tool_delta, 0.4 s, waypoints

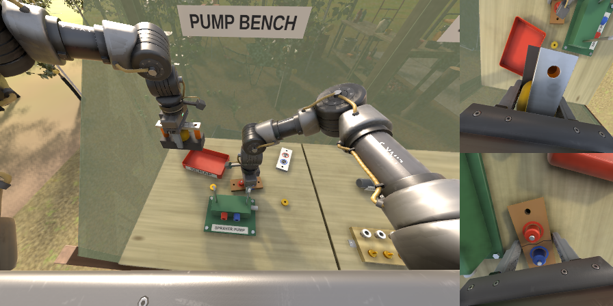R 78 635 348, 1 100 0, -11 0 99, 64. L -171 393 399, 0 100 0, -9 0 -100, 56. Base. Head 0 50. Camera 650, 0 77 64, 100 0 0

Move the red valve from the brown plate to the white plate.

R502500497499500500510 L500500498500500500490 B501500500
